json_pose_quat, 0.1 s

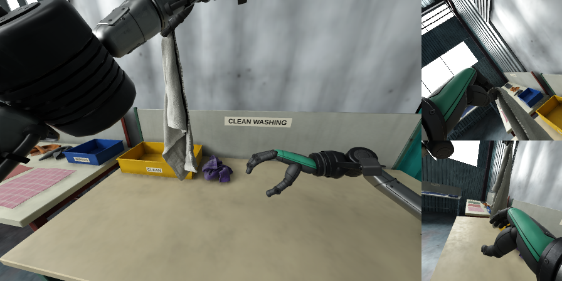R 464 -68 1101, -23 70 -68, 45 70 56, 59, tips 15 10 124, 21 84 126, 4 84 126, -12 85 122, -28 87 109. L 581 203 1483, 28 67 -69, -25 -64 -72, 0, tips 14 -39 125, 19 -53 126, 4 -50 127, -12 -47 122, -28 -49 109. Base. Head 9 17. Camera 141 14 1352, 91 14 -39, 15 -99 -2
{"right": {"position": [0.464, -0.068, 1.101], "rotation": [0.192, -0.173, -0.900, -0.350], "gripper": 0.059, "thumb": [0.015, 0.010, 0.124], "index": [0.021, 0.084, 0.126], "middle": [0.004, 0.084, 0.126], "ring": [-0.012, 0.085, 0.122], "little": [-0.028, 0.087, 0.109]}, "left": {"position": [0.581, 0.203, 1.483], "rotation": [0.386, -0.903, 0.172, -0.079], "gripper": 0.000, "thumb": [0.014, -0.039, 0.125], "index": [0.019, -0.053, 0.126], "middle": [0.004, -0.050, 0.127], "ring": [-0.012, -0.047, 0.122], "little": [-0.028, -0.049, 0.109]}, "base": [0.000, 0.000, 0.000], "head": [0.152, 0.301]}

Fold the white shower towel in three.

{"right": {"position": [0.465, -0.069, 1.120]}, "left": {"position": [0.583, 0.203, 1.503], "rotation": [0.387, -0.903, 0.171, -0.079], "thumb": [0.018, -0.063, 0.115], "index": [0.020, -0.037, 0.120], "middle": [0.005, -0.041, 0.122]}}
